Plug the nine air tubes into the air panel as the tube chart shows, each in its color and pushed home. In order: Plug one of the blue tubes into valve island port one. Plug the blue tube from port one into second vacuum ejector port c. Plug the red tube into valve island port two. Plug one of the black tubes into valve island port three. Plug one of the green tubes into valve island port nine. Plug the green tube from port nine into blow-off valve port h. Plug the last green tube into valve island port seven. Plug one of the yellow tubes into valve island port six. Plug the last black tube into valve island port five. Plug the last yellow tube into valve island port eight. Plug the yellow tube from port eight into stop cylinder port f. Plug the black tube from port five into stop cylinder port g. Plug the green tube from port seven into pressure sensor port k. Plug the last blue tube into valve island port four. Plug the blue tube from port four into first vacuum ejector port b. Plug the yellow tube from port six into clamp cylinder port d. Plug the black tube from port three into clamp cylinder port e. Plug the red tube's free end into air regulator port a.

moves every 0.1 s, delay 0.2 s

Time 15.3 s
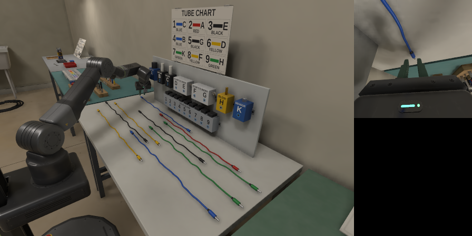C526 R429628612478582553408500460022e401553501

R501498498
R501498497
hold
hold
hold
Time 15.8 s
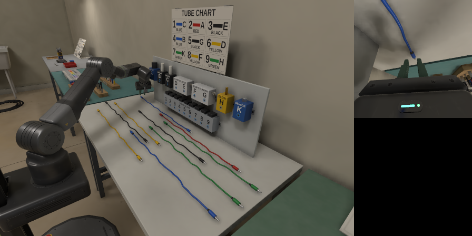C526 R430628612478582553408500461022e401553501

R499501502500500500503
R498504505
R496509509501500500500
R496512510
R497514507501500501500
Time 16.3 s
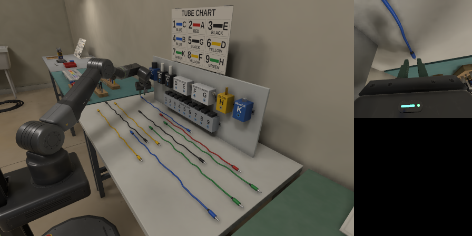C526 R429629613478582553408500460022e401554502

R498513503
R499509500
R499505499
R500502499
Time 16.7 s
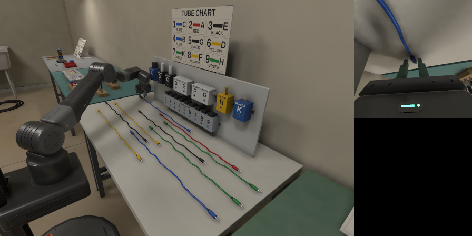C526 R428635617477581553408500460025e401560505

hold
R500500499500500500475
hold
hold
hold
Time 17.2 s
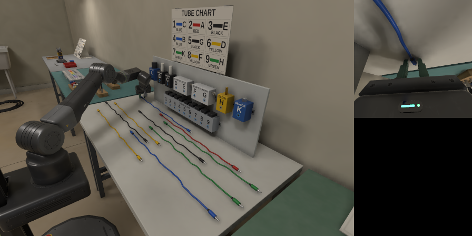C526 R428636617477581554408500460025e401561505

hold
hold
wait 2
R500491499500503500500
R499482497500505500500
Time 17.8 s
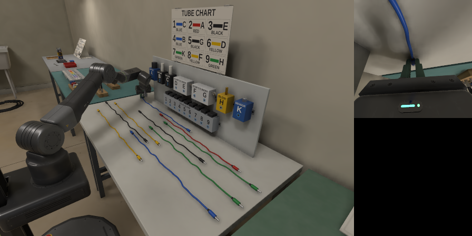C526 R428636617477581554408500460011e401561505

R494472490500508500500
R488466481500510500500
R486461472500510499500
R488460466500509499500
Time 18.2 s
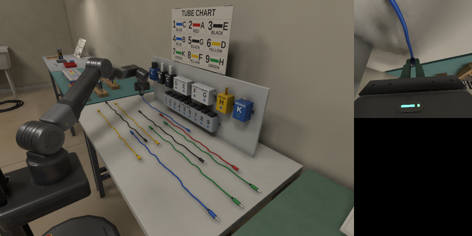C526 R427630615481581555405500467011e399554503

R491458465499509500500
R493455466499509501500
R494454466499509500500
R495454466500509500500
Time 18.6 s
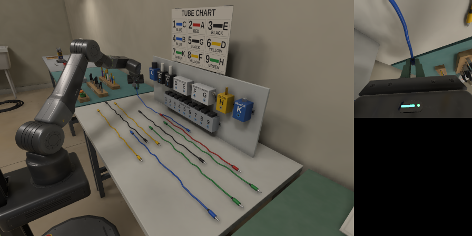C526 R422611600490581558401500483011e392531489

R495454466500509500500
R495454466499509500500
R495454466499509500500
R495455466500509500500
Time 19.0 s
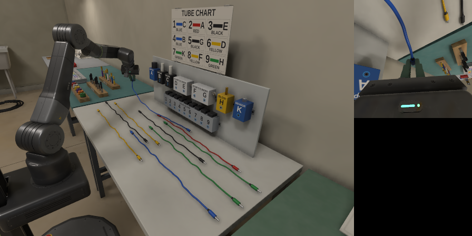C526 R420591586498581559400500497011e386515473

R496458467500509500500
R498462468499510500500
R502471470499510500500
R506480472500510500500
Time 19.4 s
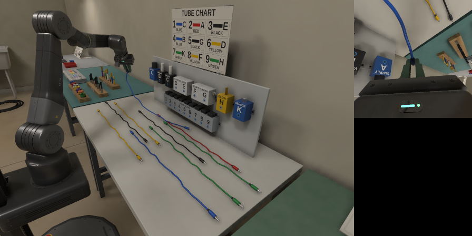C526 R419573572506581558401500511011e381504456

R511491475500510500500
R514500477499510500500
R519511480499510500500
R523520482500511500500
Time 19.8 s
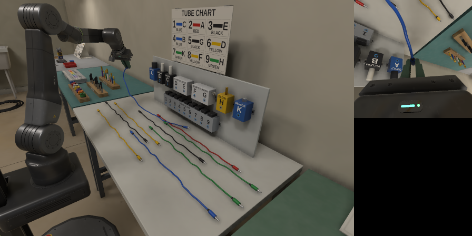C526 R422566560515581556403500526011e378499445

R527530485500511500500
R530537487500511499500
R533542488500511499500
R533544488500511500500
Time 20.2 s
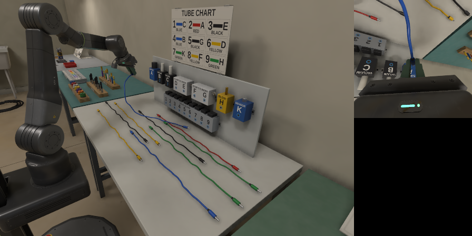C526 R431574554522582553408500539011e379499444

R533545488500511500500
R533544488500512500500
R532544487500512500500
R532543488500511499500
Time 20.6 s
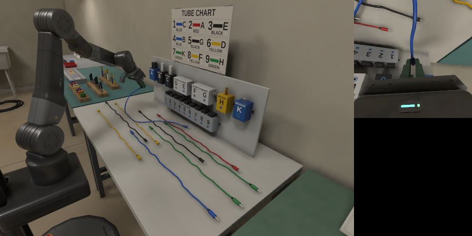C526 R447596549532582548417500556011e385502451

R531539491500511499500
R529534495500512500500
R526526500500512500500
R522518504501511500500
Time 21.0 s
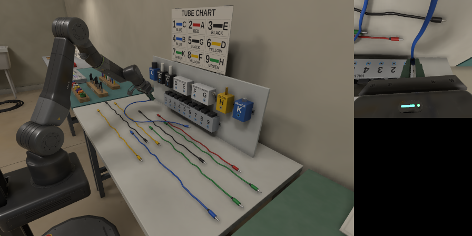C526 R461614546540582541428500569011e394509461

R515510504501509499500
R508504503500506499500
R503500502
R501499500
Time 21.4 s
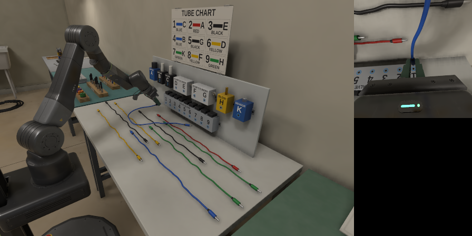C526 R470622547546582535439500579011e400516469

hold
hold
hold
hold
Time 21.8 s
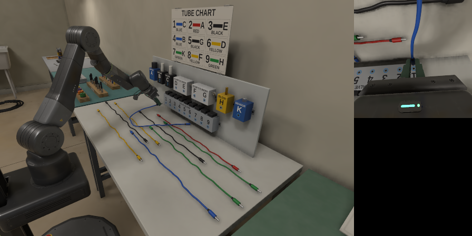C526 R470622548546582534440500580011e400517470

hold
hold
hold
hold
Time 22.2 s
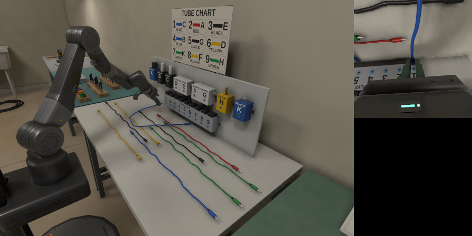C526 R470622548546582534440500580011e400517470

hold
hold
hold
hold
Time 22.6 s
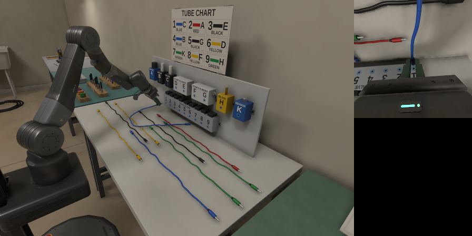C526 R470622548546582534440500580011e400517470

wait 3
R500499499
R501499500
R503499501501500500500
R504499502
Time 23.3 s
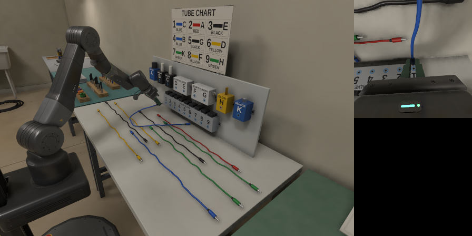C526 R470622548546582534440500580011e400517470

R505499502
R506499503501500499500
R507498503
R508498503
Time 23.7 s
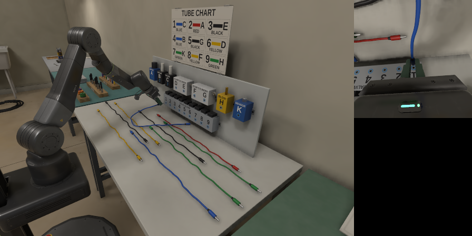C526 R472622550546581535440500580011e401518471

R508499504
R508499505
R508499506
R509498506
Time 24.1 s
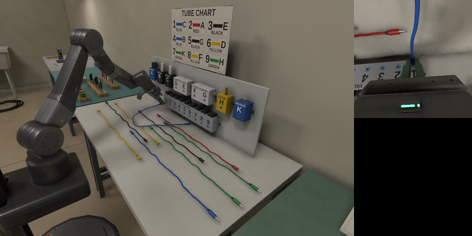C526 R476622552547581535440500580011e403519473

R509499506501499499500
R507498505
hold
hold
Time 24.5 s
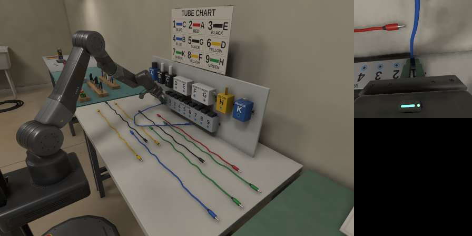C526 R478622553546581535440500580011e404521474

R500499500
R497499497
hold
R497498497
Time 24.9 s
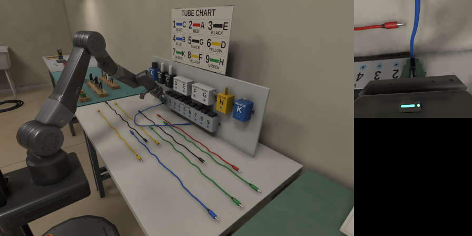C526 R479622554547581536440500580011e405522474

hold
hold
R499498499
R501498500
R503499502
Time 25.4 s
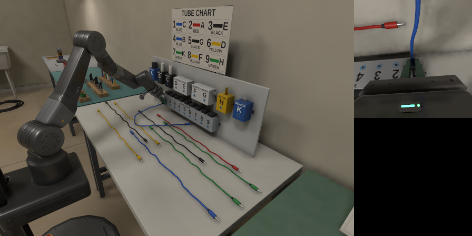C526 R479622554547580536439500580011e404521474

R505499503
R505499504
R505499503
R502499501
